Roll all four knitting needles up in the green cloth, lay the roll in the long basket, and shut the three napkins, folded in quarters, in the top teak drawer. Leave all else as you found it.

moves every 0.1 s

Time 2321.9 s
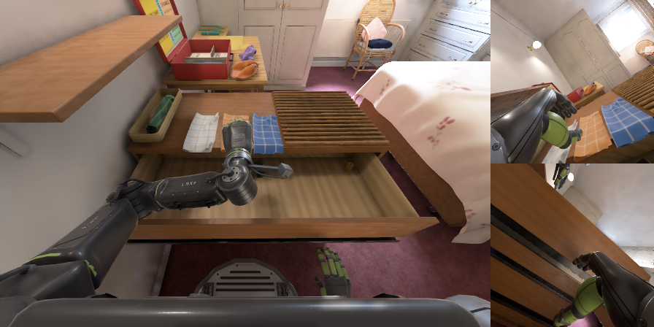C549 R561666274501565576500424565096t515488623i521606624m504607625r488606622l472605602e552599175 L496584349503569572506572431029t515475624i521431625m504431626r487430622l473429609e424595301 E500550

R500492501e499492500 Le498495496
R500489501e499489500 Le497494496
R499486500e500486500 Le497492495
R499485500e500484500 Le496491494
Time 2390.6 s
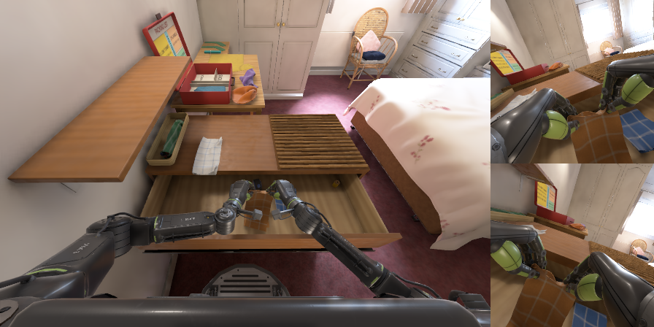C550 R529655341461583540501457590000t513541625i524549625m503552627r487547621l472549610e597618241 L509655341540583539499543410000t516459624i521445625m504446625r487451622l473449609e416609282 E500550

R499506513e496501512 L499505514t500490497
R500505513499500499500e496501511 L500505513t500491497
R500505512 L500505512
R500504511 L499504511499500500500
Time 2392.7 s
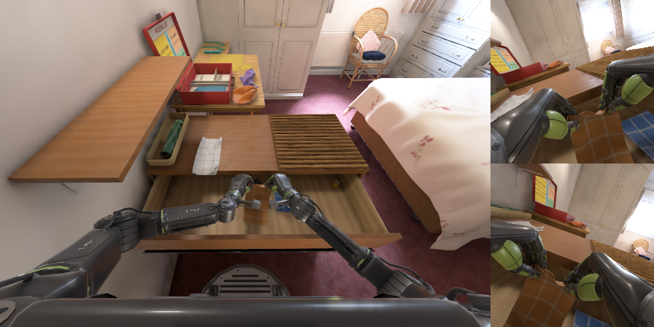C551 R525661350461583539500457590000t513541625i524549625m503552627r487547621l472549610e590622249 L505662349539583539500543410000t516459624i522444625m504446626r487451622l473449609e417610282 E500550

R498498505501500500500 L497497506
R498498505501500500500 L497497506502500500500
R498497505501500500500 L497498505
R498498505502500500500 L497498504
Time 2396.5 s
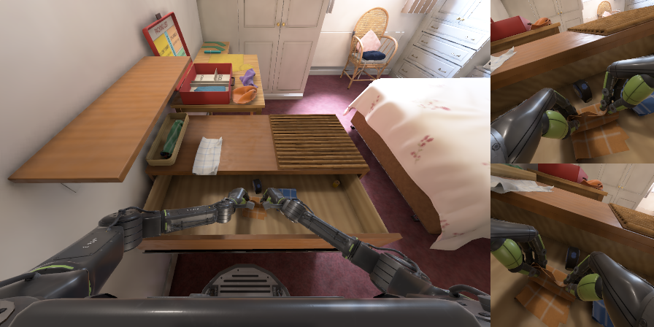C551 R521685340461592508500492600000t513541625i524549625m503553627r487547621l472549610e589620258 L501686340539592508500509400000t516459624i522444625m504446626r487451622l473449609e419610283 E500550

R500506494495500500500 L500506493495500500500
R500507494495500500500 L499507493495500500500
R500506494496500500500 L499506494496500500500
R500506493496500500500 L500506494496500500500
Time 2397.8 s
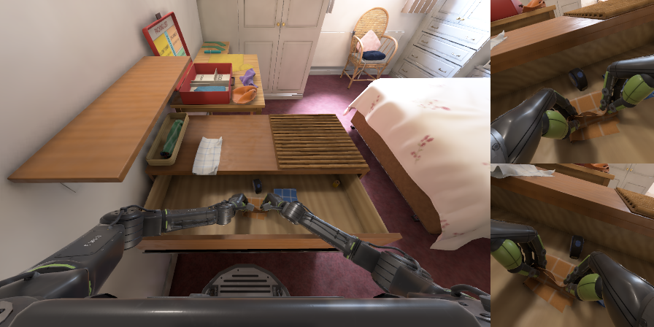C551 R521690334460592498500502600000t513541625i524549625m503553627r487547621l472549610e590619259 L501690334539592499500499400000t516459624i522444625m504446626r487451622l473449609e419610284 E500550

R500497496t504518493i496492496m501494496r500503500l500502500 L499498496t500495498i499505499m500502499r500498500l499498500
R500498497t503506497i497499499m501499498r500506500l500504500 Lt499502499i499500499m500498499r500493500l500495500
R500499498t502494499i499509500m501506498r500510500l500511500 L500498498t499506500i500497500m500495500r500490500l499492500
R500499498t503495500i499505499m501503499l500508500 Lt499507500i500495500m500494500r500492500l499491500
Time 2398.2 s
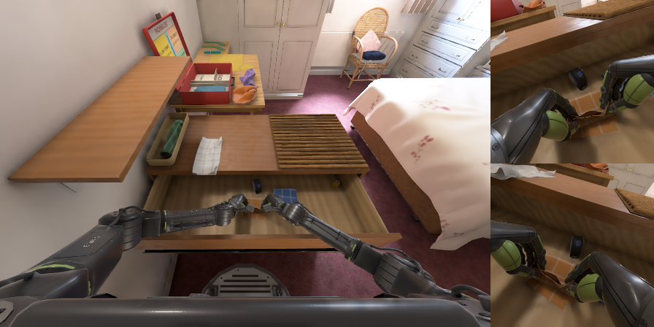C551 R521689333461592498500502600000t513541624i522553626m503555625r487553621l472554610e591619258 L501689333539592499500498400002t516461624i521444625m504444625r487445622l473444609e418610284 E500550

R500498498t502489500i499511499m501508500r500509500l500509500 L500498498t499507500i500494500m500494500r500493500l499492500
R500498498t501493500i499507500r500507500l500506500 L500498498t500506500i500494500m500495500r500494500l500493500
R499498497t500494500i500506500m500506500r500507500l500507500 L500498497m500496500r500495500l501495500
R499498497t500495500i500505500m500505500r500506500l500506500 L500498497t500505500i500495500m500495500r500495500l501494500
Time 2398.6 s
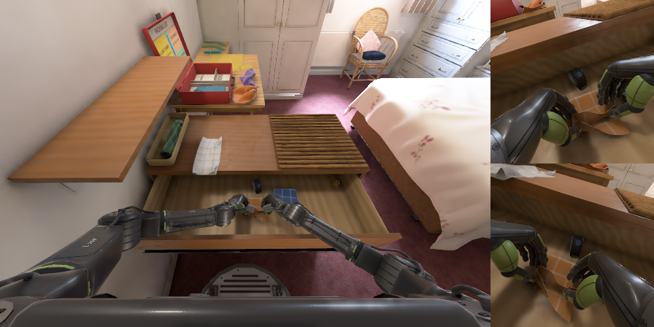C551 R521689333460592498500502600017t515531624i521563625m504563625r487563621l472565610e591619257 L501689332539592499500498400018t515469624i521436625m504437625r487436621l472435609e418610283 E500550

R500497497 L500498497i500497500l500496500
R500497497t500495500i500505500m500505500r500505500l501505500 L500497497t500505500i500496500m500496500r500496500l500495500
R500498496 L499497497
R500498496t500495500i500504500m500505500r500504500l500505500 L499497497t500505500i500496500m500496500r500496500l500496500
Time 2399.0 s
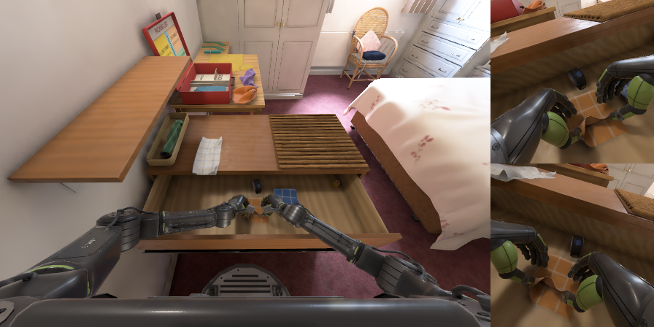C551 R521688331460592498500502600028t515526624i521569625m504568625r487569621l473571610e592619256 L501688331539592499500499400027t515474624i521432625m504432625r487431622l473429609e417610283 E500550

R499497497 L500498497
R499497498 L501498497
Li500499500r500499500
hold
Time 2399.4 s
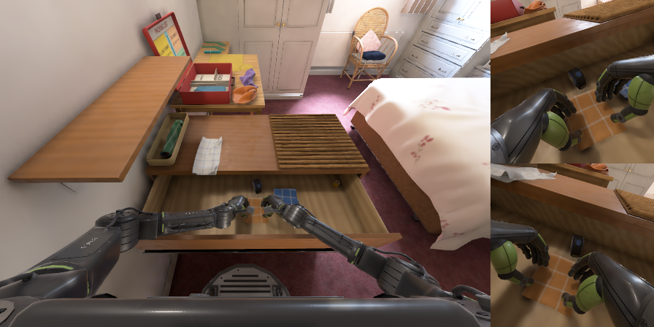C551 R521688331461592498500502600034t515523624i521571625m504572625r487571621l472574610e592619256 L501688331539592499500499400033t515478624i521429625m504429625r487429622l473427609e417610283 E500550

hold
R500495499t500499500i500501500m500501500r500501500 L499495499i500499500m500499500r500499500l500499500
R500491499501500500500t500498500i500502500m500502500r500502500l500502500 L499491499501500500500t500502500i500498500m500498500r500498500l500498500
R500488498502500500500 L500488499502500500500
R499487498503500500500t500498500i500502500m500502500r500502500l500502500 L500487498503500500500t500502500i500498500m500498500r500498500l500498500
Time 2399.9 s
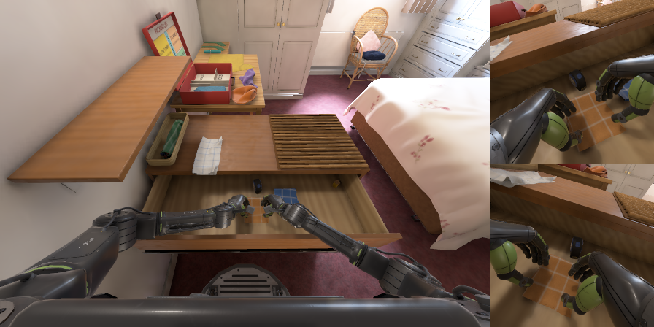C551 R521685330460592499500501600037t515521624i521573625m504573625r487573621l472576610e593618255 L501685330539592500500500400037t515479624i521427625m504427625r487427622l473425609e415609283 E500550

R500486498503500500500 L499486498503500500500
R500486498503500500500t500498500i500502500r500502500l500502500 L499486498503500500500t501502500i500498500m500498500r500498500l500498500
R499485499504500500500m500501500 L500484499504500500500t501502501e495495502
R499484500505500500500t500498500i500502500m500502500r500502500 L500484499505500500500t500502501i500498500m500498500r500498500l500498500
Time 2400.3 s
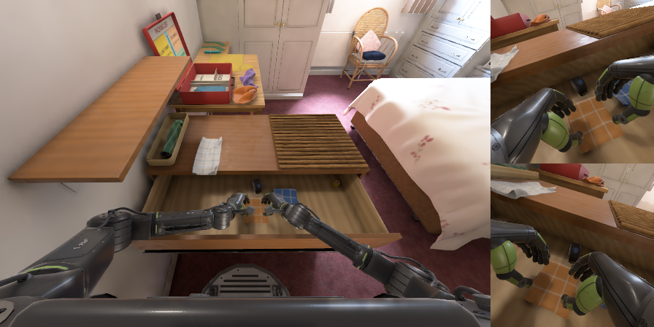C550 R525677332461592505501495600041t515519624i521575625m504575625r487575621l472578610e597616253 L504677332539592504499505400041t515481624i521425625m504425625r487424622l473423609e416606285 E500550

R499482500506500500500e505498496 L499482500506500500500i500499500
R498481500507500500500t500498500r500502500l500502500 L499482500507500500500t500501500i500499500m500498500l500498500
R498480500508500500500m500501500 L498480501508500500500i500499500r500499500
R498480501509500500500t500498500i500502500m500501500r500502500 L498480501509500500500t500502500i500498500r500498500l500498500
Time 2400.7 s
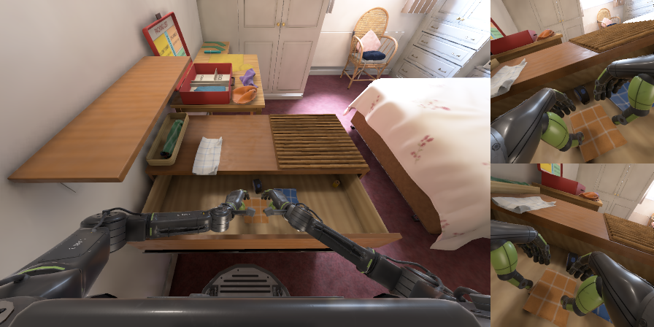C550 R524669333461591514501485599044t515517624i521576625m504577625r487577621l472579610e599616251 L503669332539591514499515401044t515483625i521424625m504423625r487423622l473421609e413606284 E500550

R497480501509500500500m500501500 L498480502509500500500m500499500
R497480502509500500500t500498501m500502500l501502499 L498480502509500500500t500502500m500499500
R498481502509500500500 L498481502509500500500i500499500m500499500e495498499
R498482502509500500500t501498500i500502500m500502500r500502500l500502500 L498483501509500500500t500502500i500498500m500498500r500498500l499499500e495497499
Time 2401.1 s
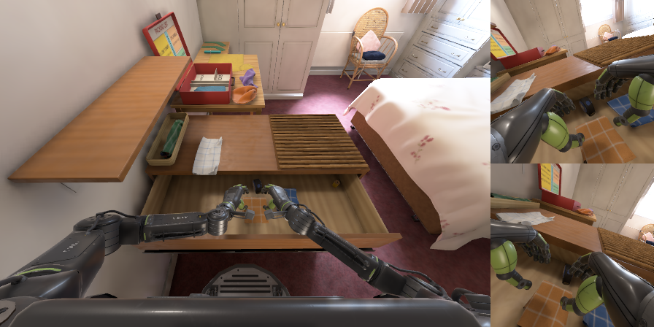C550 R523660334461588526501472596048t514515625i521578625m504579625r487579621l473581609e598617247 L503661334539588526499529404047t515485625i521422625m504422625r487422622l473419609e411605282 E500550

R497484501508500500500 L498483501508500500500
R498485502507500500500m500501500l500501500 L498485501507500500500t500502500i500498500m500498500l500498500
R498488501506500500500t500499500 L499488501506500500500i500499500
R498490501505500500500 L499491501504500500500
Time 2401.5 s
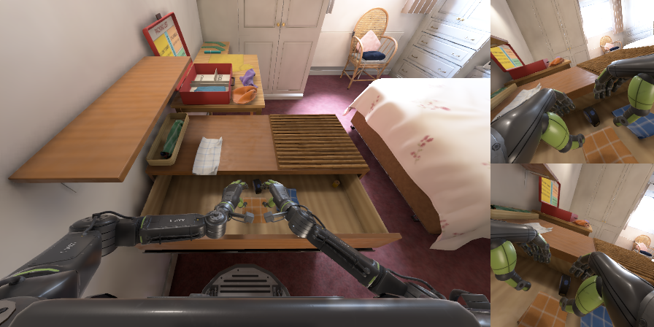C550 R523654335461585536501462592051t515514624i521580625m504580625r487580621l473582609e597618243 L502654335539585535499539408052t515487625i521420625m504420625r487420622l473417609e409605282 E500550

hold
R500498499 L499498500501500500500
hold
hold
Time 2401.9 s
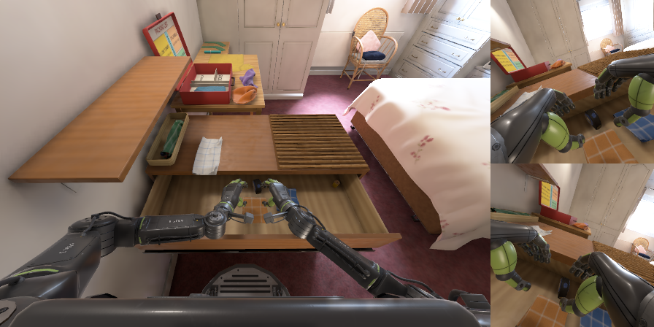C550 R522653336461584538501460592052t515513624i521580625m504580625r487580621l473583609e596619243 L502653335539584537499541409052t515487625i521420625m504420625r487420622l473417609e409605281 E500550

hold
hold
L501499500
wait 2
L500500500
hold
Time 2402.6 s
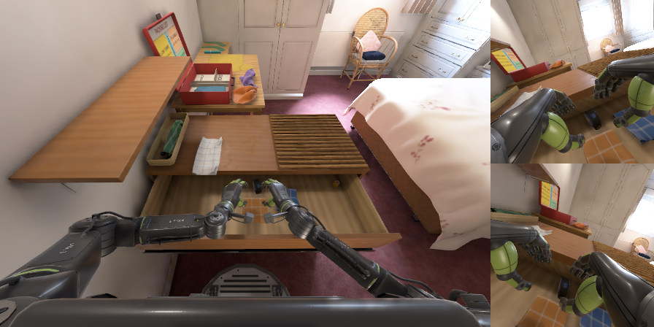C550 R522653336461584537501460592052t515513624i521580625m504580625r487580621l473583609e596619243 L502653336539584537499541409052t515487625i521420625m504420625r487420622l473417609e409605281 E500550

hold
Le499505494
Le500515481
L500499499e503522470
